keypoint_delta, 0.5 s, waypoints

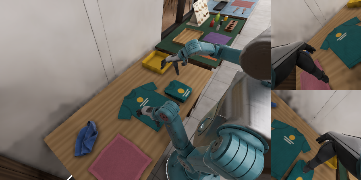R 186 615 704, 0 100 0, -79 0 62, 96, tips 15 -12 123, 21 106 124, 4 106 125. L 27 676 377, 0 100 0, 79 0 -62, 96, tips 15 12 123, 21 -106 124, 4 -106 125. Base. Camera 1719, -5 75 66, 100 7 0

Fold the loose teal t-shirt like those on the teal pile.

R501579499499499500499499500 L493592506508495494508504494 B500500500
